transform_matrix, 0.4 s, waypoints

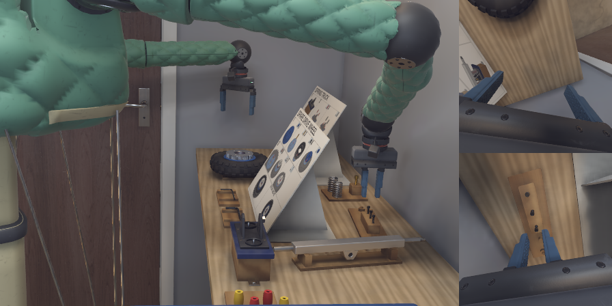R 800 -263 92, 0 0 -100, -81 59 0, 24. L 887 488 181, 0 0 -100, -41 91 0, 110. Base. Camera -413 -1347 591, 55 80 -25, 83 -56 3
right matrix: -0.592 -0.806 -0.001 0.800 -0.806 0.592 -0.002 -0.263 0.002 0.000 -1.000 0.092; gripper: 0.024
left matrix: -0.910 -0.414 0.002 0.887 -0.414 0.910 0.001 0.488 -0.003 0.000 -1.000 0.181; gripper: 0.110
base: 0.000 0.000 0.000

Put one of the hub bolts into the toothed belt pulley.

right matrix: -0.593 -0.805 0.000 0.800 -0.805 0.593 -0.002 -0.261 0.001 -0.001 -1.000 0.080
left matrix: -0.910 -0.414 0.002 0.886 -0.414 0.910 0.000 0.488 -0.002 -0.001 -1.000 0.182
